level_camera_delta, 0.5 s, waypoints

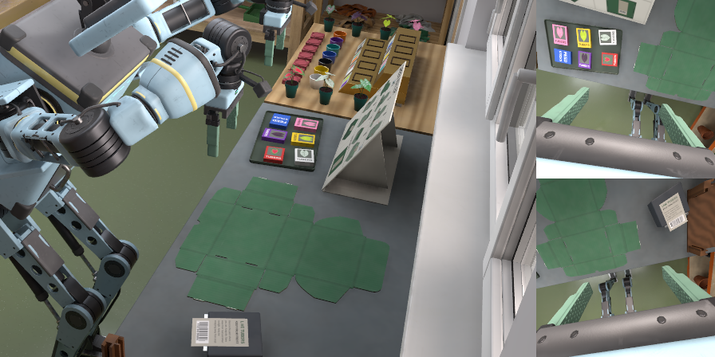R -38 707 1203, 0 100 0, -26 0 -96, 110. L 74 729 1699, 0 100 0, -26 0 -97, 110. Base. Camera 1108, 4 55 83, 100 -8 0

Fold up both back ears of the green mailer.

R516534495500500500452 L516531481500500500452 B500501500
